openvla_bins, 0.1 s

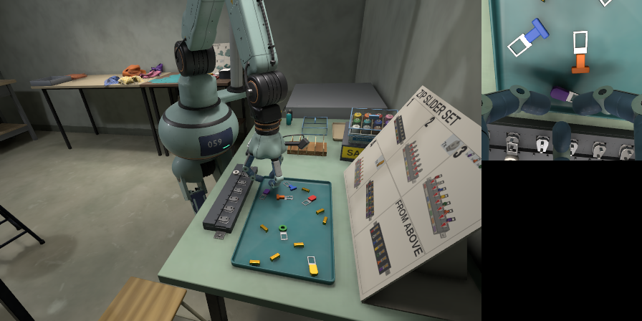R 76 57 693, 7 87 48, -62 42 -66, 24, tips 0 -20 132, 17 10 132, -17 10 132. Base. Camera 433, -8 -87 -48

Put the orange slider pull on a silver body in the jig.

134 135 126 128 126 127 43 128 128 128 128 128 128 128 128 128 128 128 128
